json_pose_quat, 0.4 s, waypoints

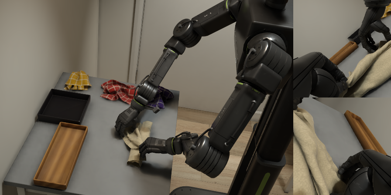R 463 -5 13, -2 5 -100, 70 71 2, 36, tips 12 15 104, 18 64 105, 3 63 105, -11 64 102, -23 66 92. L 371 122 52, 40 -9 -91, -91 6 -41, 0, tips 11 -42 100, 15 -49 106, 3 -46 104, -11 -41 102, -23 -43 92. Base. Camera 336 1093 1111, 5 -78 -63, -98 -15 11
{"right": {"position": [0.463, -0.005, 0.013], "rotation": [0.020, -0.379, -0.925, -0.021], "gripper": 0.036, "thumb": [0.012, 0.015, 0.104], "index": [0.018, 0.064, 0.105], "middle": [0.003, 0.063, 0.105], "ring": [-0.011, 0.064, 0.102], "little": [-0.023, 0.066, 0.092]}, "left": {"position": [0.371, 0.122, 0.052], "rotation": [0.118, -0.664, 0.717, -0.175], "gripper": 0.000, "thumb": [0.011, -0.042, 0.100], "index": [0.015, -0.049, 0.106], "middle": [0.003, -0.046, 0.104], "ring": [-0.011, -0.041, 0.102], "little": [-0.023, -0.043, 0.092]}, "base": [0.000, 0.000, 0.000]}

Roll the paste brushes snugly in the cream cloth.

{"right": {"position": [0.463, -0.005, 0.009], "gripper": 0.024, "thumb": [0.013, 0.026, 0.103], "index": [0.018, 0.059, 0.105], "middle": [0.003, 0.061, 0.105], "ring": [-0.011, 0.058, 0.102], "little": [-0.023, 0.060, 0.092]}, "left": {"thumb": [0.016, -0.058, 0.091], "index": [0.017, -0.031, 0.098], "middle": [0.004, -0.039, 0.101]}}
